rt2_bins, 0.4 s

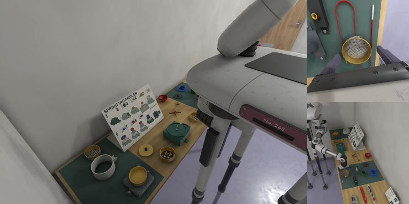R 557 -515 51, 1 0 -100, -91 -41 -1, 110. Base. Camera -68 524 814, 68 -45 -57, -57 -82 -4

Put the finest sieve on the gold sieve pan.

0 129 129 112 128 128 128 0 128 128 128
